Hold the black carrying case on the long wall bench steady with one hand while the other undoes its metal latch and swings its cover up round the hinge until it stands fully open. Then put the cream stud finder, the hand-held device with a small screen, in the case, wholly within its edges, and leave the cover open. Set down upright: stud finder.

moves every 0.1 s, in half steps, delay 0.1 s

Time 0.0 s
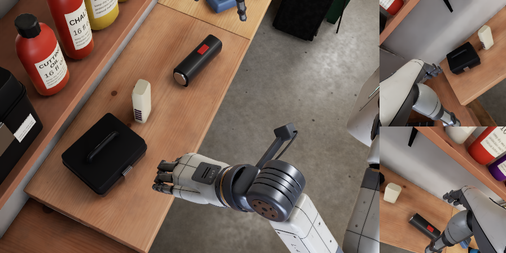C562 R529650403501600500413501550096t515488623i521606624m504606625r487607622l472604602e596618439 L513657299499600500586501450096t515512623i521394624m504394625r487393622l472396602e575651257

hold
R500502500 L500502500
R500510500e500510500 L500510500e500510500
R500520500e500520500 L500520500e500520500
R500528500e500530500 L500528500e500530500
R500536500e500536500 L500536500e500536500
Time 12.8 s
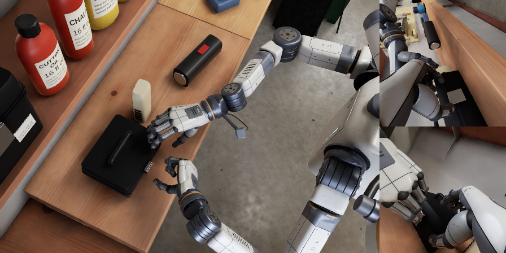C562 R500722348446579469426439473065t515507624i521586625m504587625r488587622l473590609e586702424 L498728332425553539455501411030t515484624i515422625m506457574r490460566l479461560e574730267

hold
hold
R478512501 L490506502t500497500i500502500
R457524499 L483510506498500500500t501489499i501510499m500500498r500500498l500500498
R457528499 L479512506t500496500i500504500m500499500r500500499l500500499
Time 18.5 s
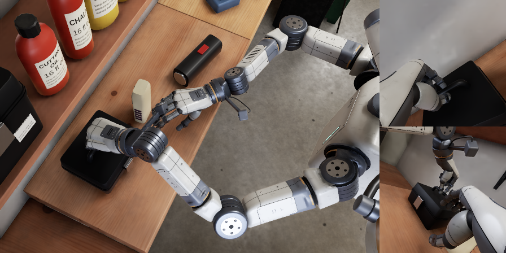C562 R503722362446578469426439473065t515507624i521586625m504587625r488587622l473590609e592701434 L460717348475596512586528458000t515462624i515437626m506456574r490460566l479461560e539712297

L545506491t501489496i502516495m500500499r500500499l500500499
L531510494t503478490i505527489m500500497r500500497l500500497
L516512497t505469484i507533483
L506512499m500500497r500500497l501499497
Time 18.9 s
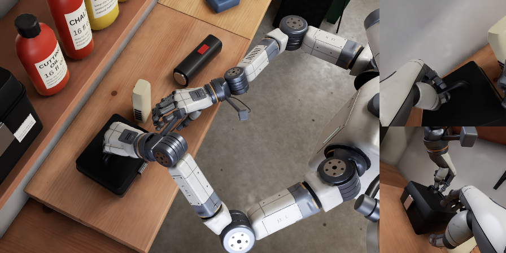C562 R503722362446578469426438473065t515507624i521586625m504587625r488587622l473590609e592701434 L469717346474596512586529458000t515460624i515439626m506456573r490460565l479461558e542715290

Lt505471485m500500497r500500497
Li506532484m500500497l501499498
Lm500500497r500500497l500500498
Lt503478490i504525489
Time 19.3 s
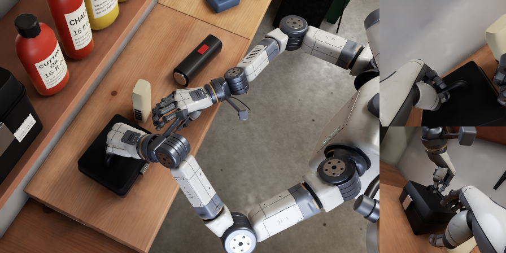C562 R503722362446578469426438474065t515507624i521586625m504587625r488587622l473590609e592701434 L470717346474596513586529458000t515460624i515439626m506456569r490460561l479460555e543715289

L500506502t501492497i501509497m500500501r500500501l500500501
L500504502t499501500i498499500
L498504502t498503500i496497500
L498502500t499505500i498496500
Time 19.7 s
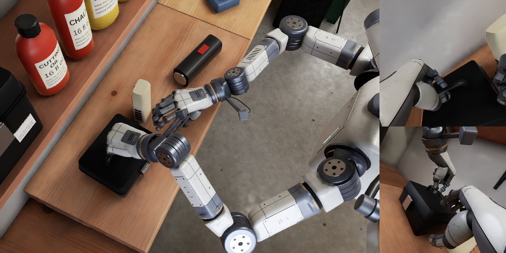C562 R503722362446578469426439474065t515507624i521586625m504587625r488587622l473590609e592701434 L470717346475596512586528458000t516461624i517438626m506456569r490460561l479460555e543715289

L498492500t500521500i499485499m500500502r500500502l500500502
L500480500t500522500i499481498
L504464499i500489499m500500502r500500502
L511456494498504502500t500507500i500498500m500500503r500500502l500500502
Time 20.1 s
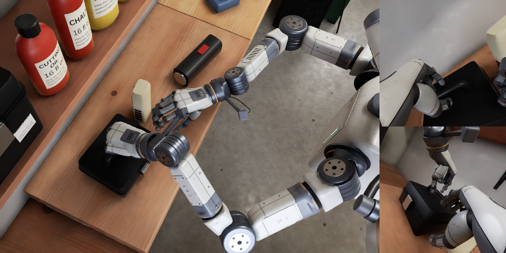C562 R503722362446578469426439474065t515507624i521586625m504587625r488587622l473590609e592701434 L470715346475596512586528458023t515478624i515424625m506456571r490460563l478460557e542714290

L529468484493518514500r500500502
L545488472485534526500m500500502r500500502
L552500467482542530500l500501501
L552500467482544530500
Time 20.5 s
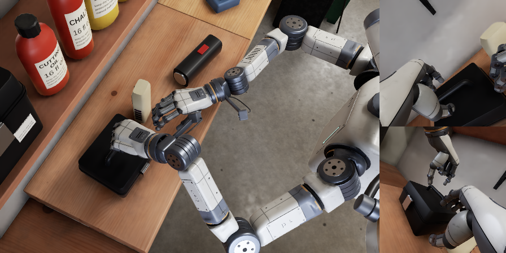C562 R503722362446578469426439473065t515507624i521586625m504587625r488587622l473590609e592701434 L476709343467594510577533445031t515485624i515421625m506456574r490460565l478460559e545712283

L545500472485538526500l501501501e561464418
L537500480488532521500e549468441
R500500498 L535502483488532521500e539510470
R496500489 L537508480484536524500e531552494
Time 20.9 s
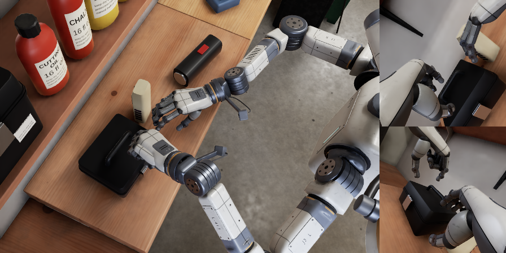C562 R503722362446578469426439473065t515507624i521586625m504587625r488587622l473590609e592701434 L485708337451587511550538422031t515485624i515421625m506456574r490460566l479461560e557706266

R492500479 L538514474483540528500
R492502473498498500500 L532520475482542530500
R492502471 L527528480480544531500
R490502473 L520536486480544531500
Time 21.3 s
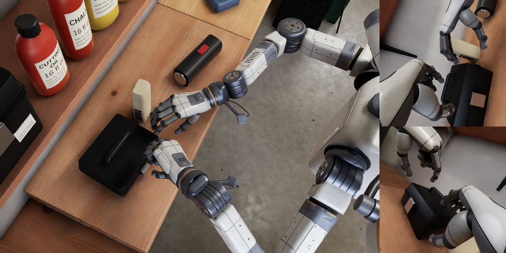C562 R502722358446578469426438473065t515507624i521586625m504587625r488587622l473590609e590702431 L493711332438576517517534408031t515485624i515421625m506456574r490460566l479461560e565720266

R492500473500500498500 L512544489482544530500
R492500471 L505548493480544533500
R492500471500498500500 L501552496480544533500
R492502473 L499554496480546533500
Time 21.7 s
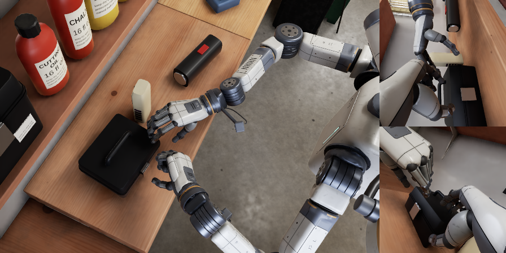C562 R500722351447579468426439473065t515507624i521586625m504587625r488587622l473590609e587702426 L495719330429564529479520404031t515485624i515421625m506456574r490460566l479461560e570728268

R493502475 L500552498482544530500
R494502483 L500534498488528521500
R497500495
hold
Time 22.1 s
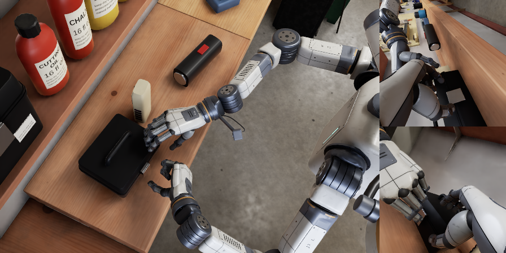C562 R498722346447579468426439473065t515507624i521586625m504587625r488587622l473590609e585702422 L495729330427553543450501414031t515485624i515421625m506456574r490460566l479461560e571731270

hold
R480510502 L491504504t500496500i500504500
R460520504 L483508508t500493500i501507500l500500499
R460524504 L479510508t500497500i500503500l500499500
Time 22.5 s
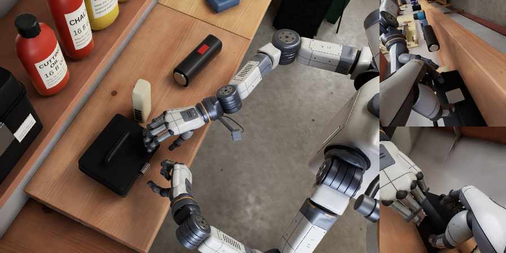C562 R497723346447578467426439473065t515507624i521586625m504587625r488587622l473590609e585702420 L495729331427553543449500414030t515484624i515422625m506456574r490460566l479461560e570731270

R472520502 L482510510t501492499i501508499m500500499r500500499l500500499
R486520501 L484506509t500501500i500499500m500500501r499500500l500500501
R493522504 L483504508m500500501
R496522503 L485502507r500500501
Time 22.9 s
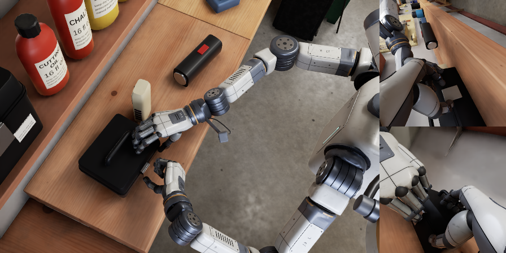C562 R490728347447578467426439473065t515507624i521586625m504587625r488587622l473590609e583703416 L490731333427553543449500414020t516477624i516429625m506456574r490460565l479461559e567731272

R498522500l500499500 L486502509
R498522500m500496500 L486502509
L485502507l500500499
Rm500493501 L489502504
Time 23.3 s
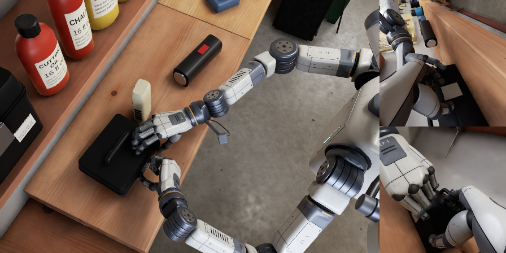C562 R490729347445577467427437473068t515507624i521588625m504591625r488588622l473589609e584706415 L488731334427553543450500414025t515481624i515426625m506456575r490460566l479461560e564730273

L494500501500502500500
Ri500497500m500490500
Ri500496500m500489500r500497500 L496502501500500500500i499500500
Rm500488500 Lt499494500i499505500
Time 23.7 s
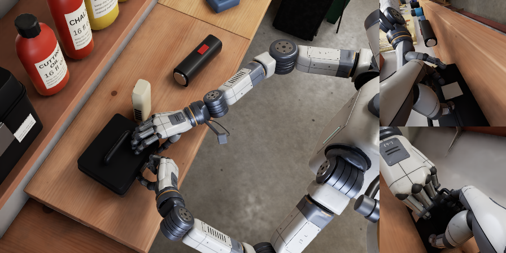C562 R490729347445577467428437473069t515507624i521589625m504592625r487589622l473589609e584706415 L487731335427553543449500414025t516481624i516426625m506456575r490460566l478461559e563729274

R500520500i500496500m500487500r500497500 Lt499488500i500511500
R500522500i500495500m500486500r500497500 L494502501t499488500i500512500
R500524500r500496500 L494504501t499501500i500510500
Rm501484499 Lt500487497i501512497m500500498r500500498
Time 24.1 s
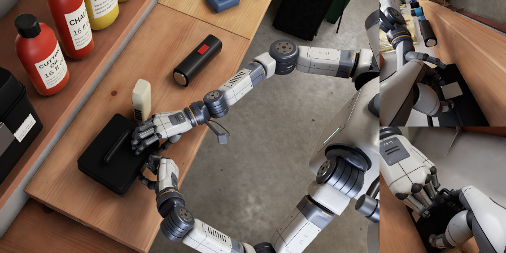C562 R490729347445577467428436473069t515507624i521588625m503592625r487589621l473589609e584706415 L487731335427553543449500414020t516478625i515430626m506456575r490460566l478461559e563729274

Rm501483499 L492504502500500500500t502474492i504523492m500500497r500500497l501500497
Ri500495501m501482499 Lt503464487i505531486m500500497r500500497
Ri500495501m501481499r500496500 Li505531487m500500497r500500497
Ri500494500m501481498 Lt502465487i502533486m500500497r500500497l501499498
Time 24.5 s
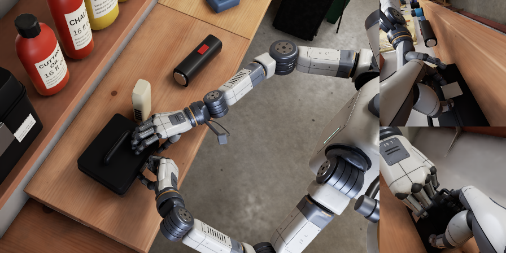C562 R489729347444576467428436473068t515507624i521588625m504592626r487588621l473589609e584707415 L487731335427553543449500414014t517474624i521434625m507456571r490460563l479461557e563729274

Ri500494500m501480498 Lm500500497r500500497l501499498
Rm501479497r501496500 Lt503468488i502530487m500500497r500500497l500500498
R500524500500500492500 L498500500m500500497r500500497l500500498
Rm501478497 L502500498
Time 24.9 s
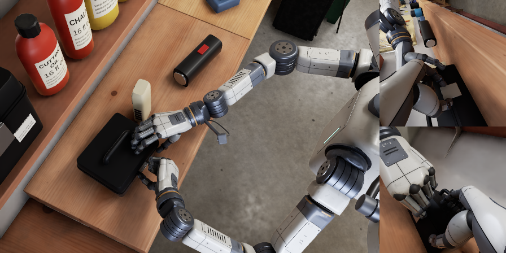C562 R489729347444576467428436473068t515507624i521587625m504591626r488587621l473589609e584707415 L487732334427553543449500414014t515474624i518434625m507456568r490460560l479460554e563729274

Rm501478497 L507500494t504468488m500500497r500499498l500499498
R500524500m500477497 L507500493t502473489i502526488m500500497
Rm500478497 L509500492t501480493i500520492r500499498l500499498
Rm500478497r499499501 L511500492t501485495i500515495m500499498
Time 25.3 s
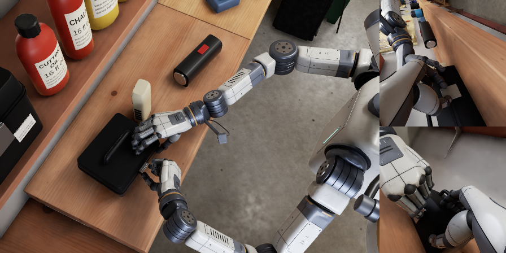C562 R489729347444576466429436473065t515507624i521585626m505588625r488585621l473589609e584707415 L488732334427553543449500414006t515468623i517439624m507456564r490460558l479459552e565730273

R497528505 L511498492t503482494i503518493r499499499l500499499
R495528507i500499500r499501500 L511500492t503479492i504521491r499498499
L507502494t503477491i504522491
Rm499480497r500501500 Lt502481491i503518491
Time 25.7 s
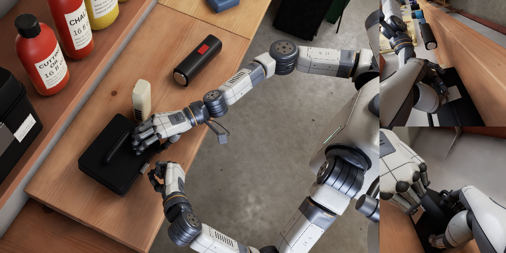C562 R489729347444576466429435473064t515507624i521584626m505587625r487585622l473589609e584706415 L491732332427553543449500414000t516459621i518449621m507455562r490458556l478458551e567731272

Ri500501500r500502500 Lt499506504i498491505m500501512r500502510l501503509
Lt500500501i499498501m500502511r500502509l501503508
Ri500501500 Lt500506503i498493503m500501509r500501508l500502507
Ri500501500 Lr500500502l500500502
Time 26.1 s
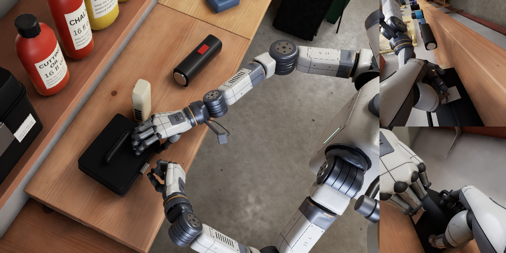C562 R489729347444576466429435473064t515507624i521585625m505587625r487587622l473589609e584706415 L491732332427553543449500414000t515460623i517446624m507457573r490460564l479461558e568731272

Lr500500501
R496502501500500500500i499501500m498480498
hold
Ri500501500
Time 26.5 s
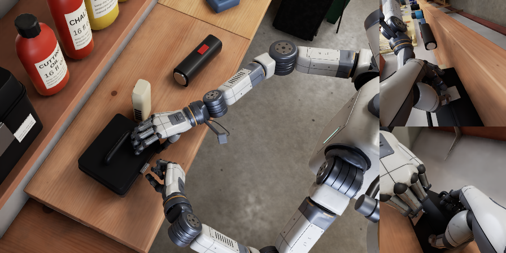C562 R489728346443574465430434472062t516506624i521586626m503580625r487587622l473589609e584707415 L491732332427553543449500414001t515465624i516442626m507457574r490460566l479461559e568731272

Rm500489498
Rm501490498
Rt499500500i500502500m501493499r500502500l500502500 Lt500503500i500497500
R501518504501504494500m501495499 L500506500500502500500t500515500i499485500
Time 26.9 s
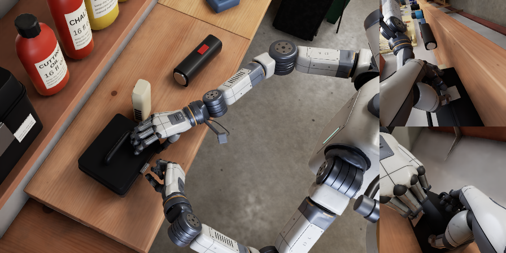C562 R489728346443575465430434472063t516506624i521587626m503580625r487587622l473589609e584707415 L491732332427553543449500414001t515465624i516441626m507457574r490460566l479461559e568731272

R503524505502506489500m500496499l500502500 L500512498t500515500i499485500
R501528506502506487500m500496499 L498510498500502498500
R499532506502508487500m500495500
Rm500494500 Lt500502500
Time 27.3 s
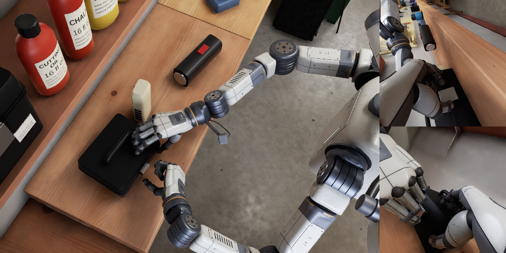C562 R490729347445577467427436474067t515506624i521588626m504586624r487589622l473590609e584706415 L491733332428553544447500415023t515480624i515427626m507457574r490460566l479461559e568731272

Rm499493501 Li500499500
R495526505
Rm499490501
L492502502
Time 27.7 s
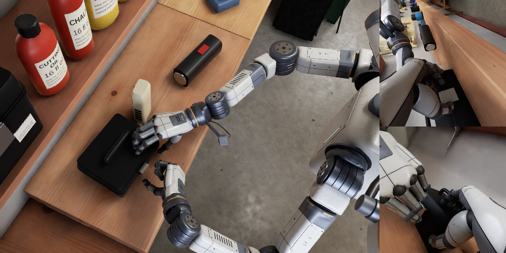C562 R490729347445577468427437475069t515506624i521589625m504590624r487589622l473590609e584707415 L491733332428553544447500415025t515481625i515426626m507457574r490460566l479461559e567731272

Rm499489501 L485504507
Ri500499500 L482504510
Rm499488501 L481502508
L481502508
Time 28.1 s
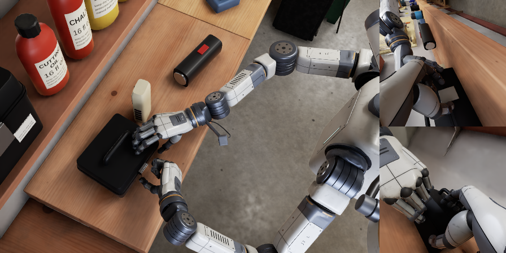C562 R490729347445577468427437475069t515506624i521589625m504591625r487589622l473590609e584707415 L489733333428553544447500415025t515481625i515425626m507457574r490460566l479461559e566731273

Rm499487501 L482502510
L485502507
Rm499486500 L492504502
hold
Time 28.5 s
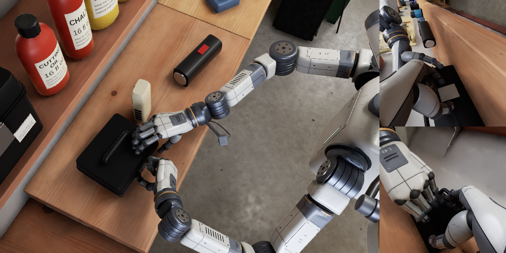C562 R490729347444577468427437475070t515506624i521589625m504592626r487589622l473590609e584707415 L486733335428553544447500415025t515481625i515425626m507457574r490460566l479461559e563730275

Rm499484499
hold
Rm499483499
Ri500498500
Rm500482499 L494504501
hold
Rm500481498
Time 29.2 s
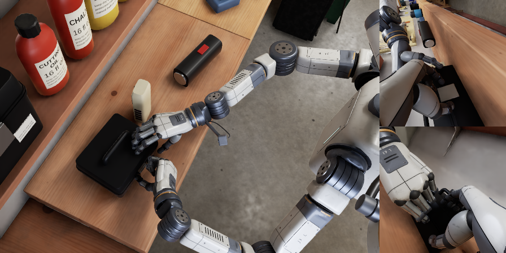C562 R490729347444577468427437475069t515506624i521588625m504591626r487589622l473590609e584707415 L486734335428553544447500415025t515481624i515425626m507457574r490460566l479461559e563730275

hold
Ri500499500m500480498
R498526502m500480497 Lt500490500i500510500
R498530502m500479497 L494502499t500487500i501513500
R500532502 L490502500t500488500i501513500
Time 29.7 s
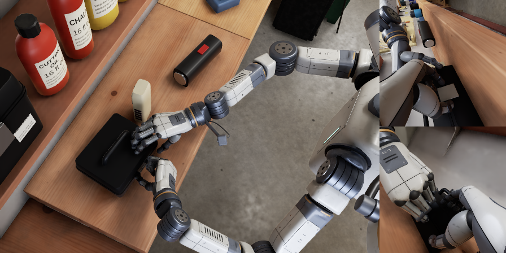C562 R489729347444577468427437475069t515506624i521588625m504591625r487589622l473590609e584707415 L485734335428553544448500415018t515477625i515430626m507457574r490460566l479461559e563730275

R500532502502502489500m500478497 Lt500495498i501505498
Rm500477497 L492504502t500483494i502517493m500500498r500500498l500499498
R498530502i500498500m501476497r501499500 Lt502471489i505528488m500500497r500500497l501500497
Rm501475497r501498500 Lt502469488i505530487m500500497r500500497l501499497
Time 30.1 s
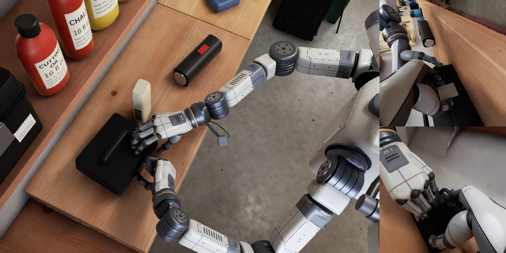C562 R490729347444577468427437475070t515506624i521589625m503592625r487590622l473590609e584707414 L485734335428553544448500415014t516474624i515433625m507457573r490460565l478461558e562730275

L496504501500500500500i502531487m500500497r500500497l501499497
Ri500498500m500474496 Li498531486m500500497r500500497
Rm500473496 Lm500500497r500500497l500500498
Ri500498500 L498500500
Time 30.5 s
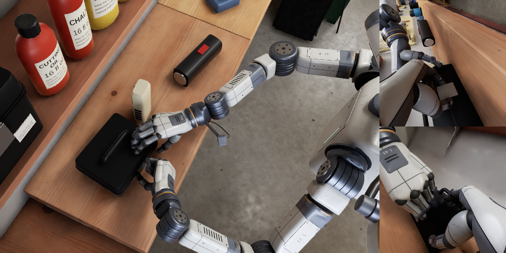C562 R489729347444577468427436475070t515506624i521589625m504592625r488589622l473590609e584707415 L485734335428553544448500415013t515473624i515434625m507457569r490460561l479460555e562730275

Rm501472496 L500498498t504470489i506530488m500500497r500499497l500500498
R499530504r500499500 L505498495
Ri500498501m501472496 L509498492m500500497r500499498l500499498
R497532505m500472496r499499500 L511500492
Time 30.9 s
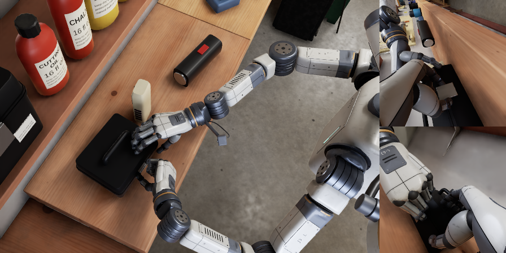C562 R489729347444576468427436475068t515506624i521588625m505590625r488588622l473590609e584707415 L485734334428553544448499415013t515473624i515433625m507457566r490459558l479460553e563730275

Rm499473496r499500500 L511500492i506531487m500499498r500499499
Rr500501500 L511502492
R494536511i500501499
Rm498477497 Lt504471489m500499499r500499499l500499499
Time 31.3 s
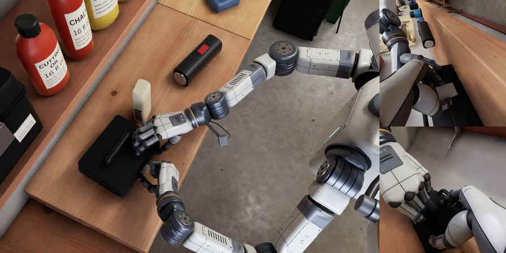C562 R490729346444576467428436474066t515506624i521586626m506586624r487589622l473590609e584707414 L487734333427553544448499415013t515473624i515433625m507456563r490458557l478459552e565731274

Ri500502500
hold
Rm497478498 L503502495
R491534514m497479498 L507502494
L509502492
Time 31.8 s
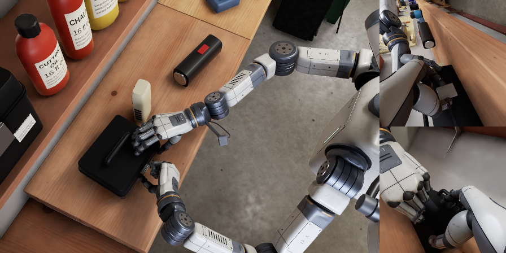C562 R490729346444576467428436474067t515506624i521589626m506586624r488589622l473590609e584707414 L488734333427553544448500415014t515473624i515433625m507455563r490457556l478458551e565731274

R489534517m498480499 L509504492
R491534516 L507504493t502473489i505529487
R491534516m498481499
Li503518491
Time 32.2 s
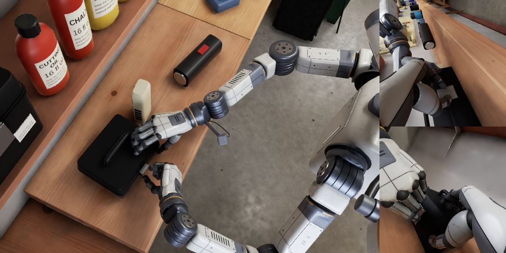C562 R489728346444576467428436474067t515506624i521588626m504586625r488589622l473590609e583706414 L489734332428553544448500415000t517459620i517448621m507455563r490457556l478458551e567731273

Rm499481498 Lt502482492i503518491
Lt498507504i497492504m499502512r500503510l501503509
Rm499482498 Lt499503502i498495502m499502511l501503508
Lt499506503i499492503m499500509l501502507
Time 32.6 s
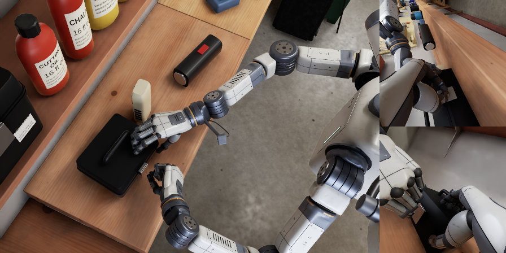C562 R489728347444576467428436474067t515506624i521588626m503587626r488589622l473590609e583706414 L490734331428553544448500415000t516458621i517448622m507456565r490459558l478459553e567731273

Lt500497500i500501500m500499502l500500502
R496504501500500500500m499483498 Lt501489497i502510497m500500498r500499498l500499498
Lt502480492i503519492m500500497r500500497l501500497
Rm500487498 Lt502484493m500500497r500500497l501500497
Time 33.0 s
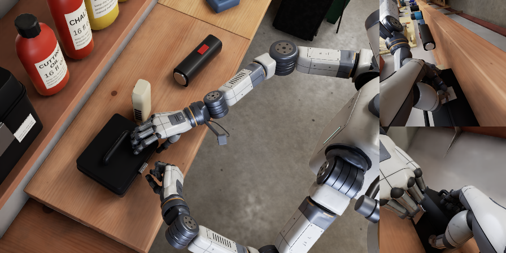C562 R489728347443575467429435474065t515506624i521588626m502583626r488589622l473590609e584707414 L490734331428553544448500415000t516458623i517446624m506456573r490460565l479461559e567731273

Rm500491498 Lt502486494m500500497r500500497l501500498
Rm501492498 Lt502487494i503513494m500500497r500500497l500500498
R500512502501502494500m501494498 L498500500t500518502i499485502m500500502r500500502l499500503
R501516504500502492500m501495499 L500496502t499526502i498477502m500500502l499499503
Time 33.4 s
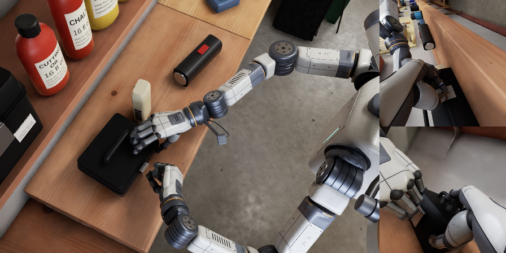C562 R489728346443575467429435474064t515506624i521588626m502581625r488589622l473590609e584707414 L490734331428553544448500415000t515457622i517447623m506456569r490460561l479461555e567731273

R503522504500502490500m501496499 L500492502t499524502m500500505l500499503
R503526504500502490500m501496500 L500490502i498489501m500500502r500500502l500500502
R503530504500502490500m501495500 L500492500t500504500m500500502
L498492500m500500501r500500502
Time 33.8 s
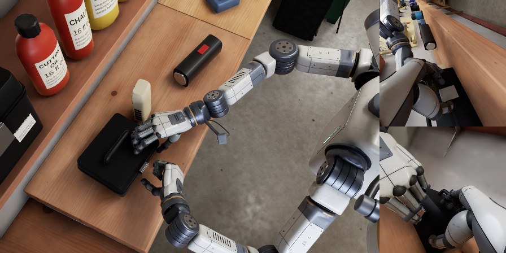C562 R489728347445577467427437474067t515506624i521588626m503586624r488589622l473590609e583705415 L490732332428553544448500415025t515481624i515425625m506456573r490460564l478460559e567731272

Rm501492501 L498492502
L498492502500498500500i500501500l501500500
L496492501t500499500
R498524500502500491500m500490501 L494496501
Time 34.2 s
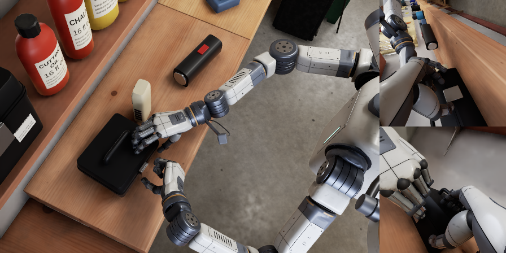C562 R490729347445577467426437475069t515506624i521589626m504590624r488589622l473590609e584706415 L491730332427553544448500414027t515482624i515424626m506457574r490460566l478461560e566730272

L491502504
Rm500489501 L483504508
Ri500499499 L478502511
L478502511
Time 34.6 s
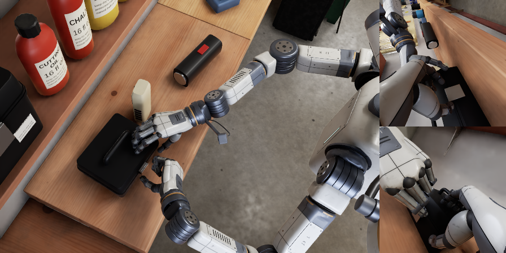C562 R490729347446577468426438474069t515506624i521589626m504590625r488589622l473590609e584706415 L489729333427553544448500414026t515481624i515425626m506457574r490460566l479461560e565729273

Rm500488501 L482502510
L487502505
Ri500500501m499487501
hold
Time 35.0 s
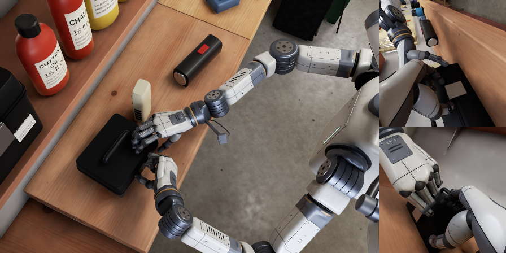C562 R490729347446577468426438474069t515506624i521588625m505591625r488589622l473590609e584706415 L486729335427553544448500414026t515481624i515425626m506457574r490460566l479461560e562728274

Rm499485500
Rm500484500 Lt500496500i500507499
R498526500 L498504498
R498528500m500483499 L497504496i500506500
R498530500 Lt500497500i500504500
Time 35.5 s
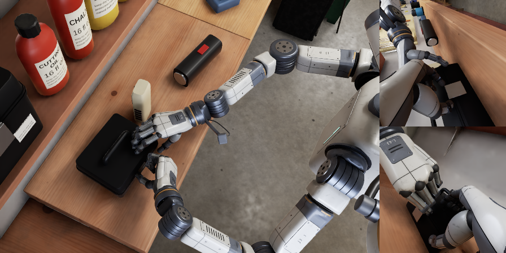C562 R490729347445577467426437474069t515506624i521589626m504591626r488589622l473590609e584706415 L486729335427553543448500414020t515478624i515431625m506457574r490460566l479461560e562728274

Rm500482499 Lt500497500i500504500
Lt500497500i500505500
Rm500481498 Lt500499500i500503500
Lt501490498i502511497m500500498r500499498l500500498
Ri500499499m500480498 Lt502481495i503519493m500500497r500500497
R498528500 Lt502477493i503523491m500500497l500500497
